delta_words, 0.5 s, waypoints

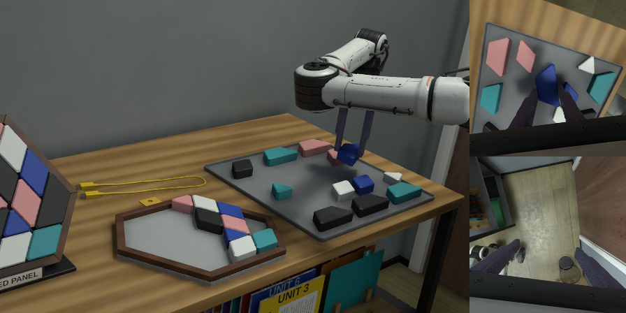R 968 466 1801, 0 100 0, 93 0 38, 128. L 347 612 1544, 0 100 0, 91 0 -41, 46. Base. Camera 692, 4 39 92, 99 -11 0

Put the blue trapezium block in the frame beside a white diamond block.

R right 0 L left 66 up 3 near 101 ccw 34 close 10 B500500500
